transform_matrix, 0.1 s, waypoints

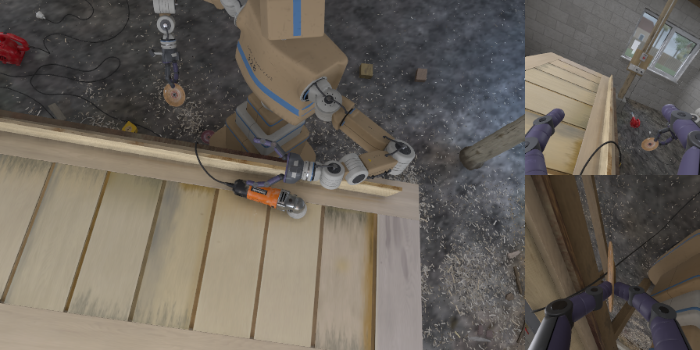R 371 -235 861, 32 54 -78, -70 -42 -58, 0, tips 0 -7 145, 0 7 146. L 404 328 1163, 67 -74 -9, -63 -63 45, 114, tips 0 66 146, 0 -65 147. Camera 747 646 2216, -30 -24 -93, -79 60 10
right matrix: 0.639 -0.702 0.315 0.371 -0.728 -0.417 0.545 -0.235 -0.251 -0.577 -0.777 0.861; gripper: 0.000; thumb: 0.000 -0.007 0.145; index: 0.000 0.007 0.146
left matrix: 0.394 -0.630 0.669 0.404 0.245 -0.630 -0.737 0.328 0.886 0.455 -0.094 1.163; gripper: 0.114; thumb: 0.000 0.066 0.146; index: 0.000 -0.065 0.147

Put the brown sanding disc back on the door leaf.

right matrix: 0.759 -0.577 0.300 0.401 -0.592 -0.421 0.687 -0.178 -0.270 -0.699 -0.662 0.938; thumb: 0.000 0.014 0.133; index: 0.000 -0.024 0.126
left matrix: 0.469 -0.577 0.668 0.449 0.115 -0.710 -0.694 0.291 0.876 0.403 -0.266 1.124
